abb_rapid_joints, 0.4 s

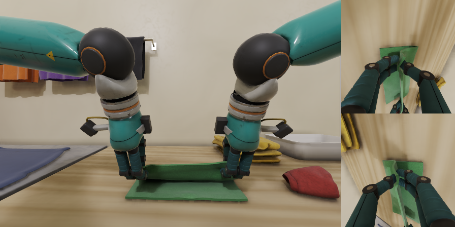R joints 126 60 -99 124 61 -69 -79, 526 -90 832, 51 4 -86, -86 1 -51, 0, tips 0 -8 146, 12 4 147, -12 4 147. L joints 113 64 -84 131 -122 80 100, 497 108 835, 50 -3 -86, 86 3 50, 0, tips 0 10 147, 12 -6 148, -12 -6 147. Torso joints 362. Base. Head 6 0. Camera 182 9 957, 100 10 0, 10 -100 0
T_ROB_R: MoveAbsJ [125.9,59.6,-99.0,124.0,60.8,-68.9,-78.7], vmax, fine, tool0;
T_ROB_R: g_MoveTo 0.0;
T_ROB_R: Set_thumb [0.0,-7.6,145.8];
T_ROB_R: Set_index [11.5,3.8,147.1];
T_ROB_R: Set_middle [-11.5,4.0,147.0];
T_ROB_L: MoveAbsJ [113.1,63.6,-83.9,131.1,-121.8,80.0,99.6], vmax, fine, tool0;
T_ROB_L: g_MoveTo 0.0;
T_ROB_L: Set_thumb [0.0,9.8,146.6];
T_ROB_L: Set_index [11.5,-6.0,147.8];
T_ROB_L: Set_middle [-11.5,-6.5,147.5];
Set_torso [362.4];
Set_base [0.0,0.0,0.0];
Set_head [5.6,0.0];

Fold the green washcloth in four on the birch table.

T_ROB_R: MoveAbsJ [123.7,58.4,-100.0,126.4,54.9,-70.7,-73.8], vmax, fine, tool0;
T_ROB_R: Set_thumb [0.0,9.7,137.1];
T_ROB_R: Set_index [11.5,-9.9,140.0];
T_ROB_R: Set_middle [-11.5,-9.4,140.5];
T_ROB_L: MoveAbsJ [110.5,62.2,-85.6,133.4,-127.5,81.5,103.2], vmax, fine, tool0;
T_ROB_L: Set_thumb [0.0,-8.6,137.8];
T_ROB_L: Set_index [11.5,9.0,140.8];
T_ROB_L: Set_middle [-11.5,6.9,141.6];
Set_torso [361.4];
